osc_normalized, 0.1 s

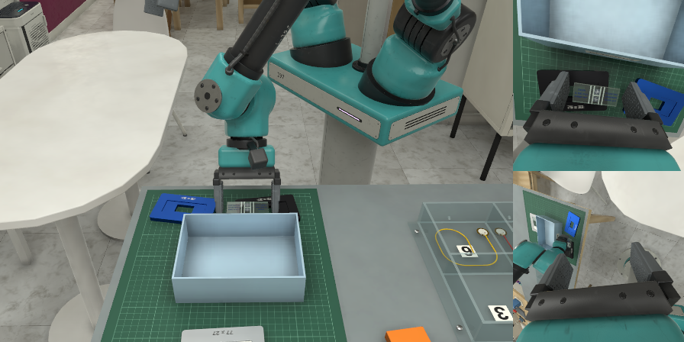R 551 -35 291, 40 28 -88, -9 -94 -34, 94. L 571 298 28, 25 38 -89, 83 -55 0, 86. Camera 889 800 527, -45 -67 -58, -83 56 0

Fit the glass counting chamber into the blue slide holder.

[0.000, 0.000, 0.000, 0.000, 0.000, 0.000, -1.00, 0.000, 0.000, 0.000, 0.000, 0.000, 0.000, -0.77]
